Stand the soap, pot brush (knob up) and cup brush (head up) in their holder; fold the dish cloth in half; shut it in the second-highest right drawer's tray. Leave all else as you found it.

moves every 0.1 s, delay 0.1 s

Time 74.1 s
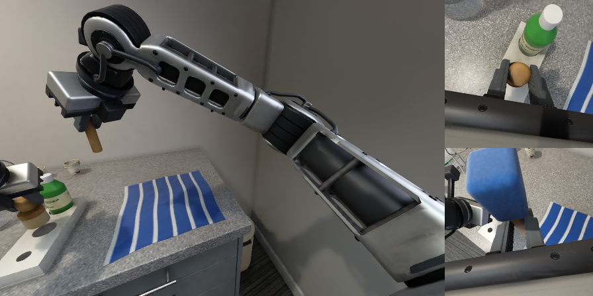C523 R429521326429562533542500591016e532519317 L387566316465582545580501560027e382512224 E479523

L502505499
L502505499
L502505499
L502506500
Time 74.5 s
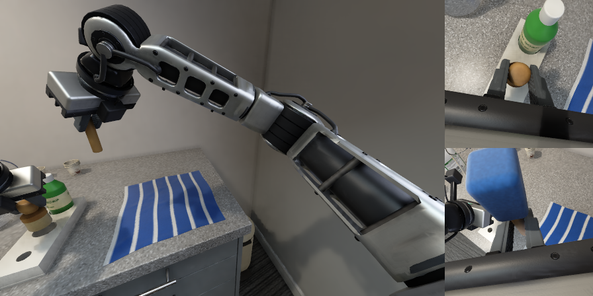C523 R429521326429562533542500591016e532519317 L388568316465582545580501560027e382513224 E479523

L501506500
L501505500
L501505499
L500506500
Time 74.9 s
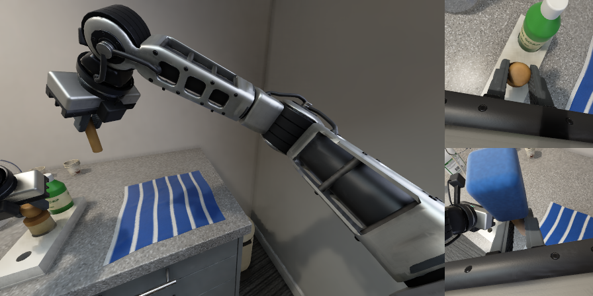C523 R429521326429562533542500591016e532519317 L389570316465582545580501560027e381514225 E479523

L500506500e498506501
L500505500e498507501
L500506499e498507501
L500506500e499504501
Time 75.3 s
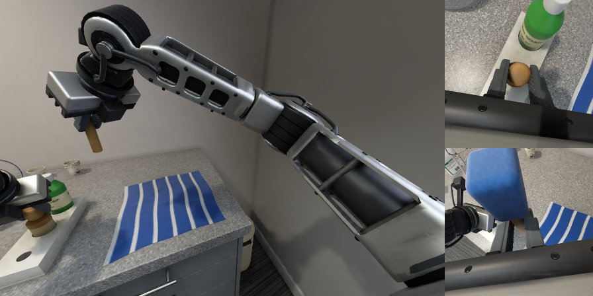C523 R429521326429562533542500591016e532519317 L389573316465582546580501560027e380516225 E479523

L500506500
L500506500
L501505500
L501505500
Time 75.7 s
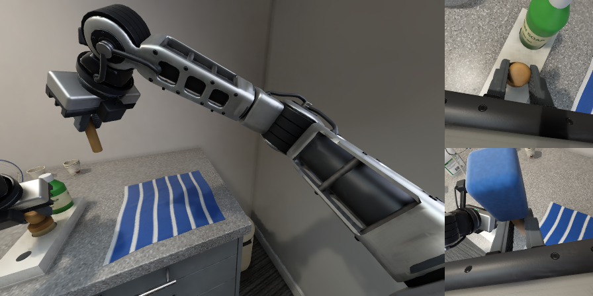C523 R429521326429562533542500591016e532519317 L389575316465582545580501560027e380517225 E479523

L500505500
L500506499
L500505499
L500503500499500500500
